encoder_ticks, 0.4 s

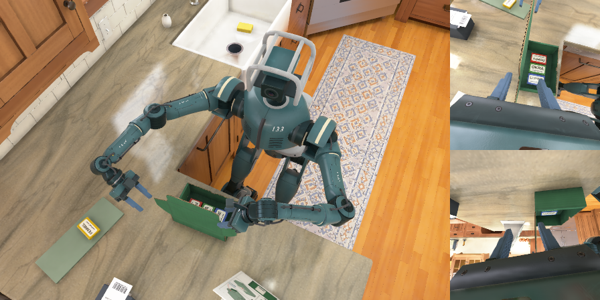R joints 98 36 -92 38 -38 93 -95, 607 -240 156, -1 77 -64, -97 -15 -17, 53. L joints 96 35 -65 84 109 -82 -29, 526 70 231, 15 -63 -76, -99 -15 -7, 53. Torso joints 346. Base. Camera 916 343 1402, -45 -30 -84, -53 85 -2
3168,2455,1006,2485,1615,3109,962,53,3135,2444,1311,3002,3285,1118,1715,53,346,0,0,2048

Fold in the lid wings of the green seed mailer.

3156,2392,1021,2362,1629,3150,922,53,3134,2444,1311,3001,3285,1118,1715,53,346,0,0,2048
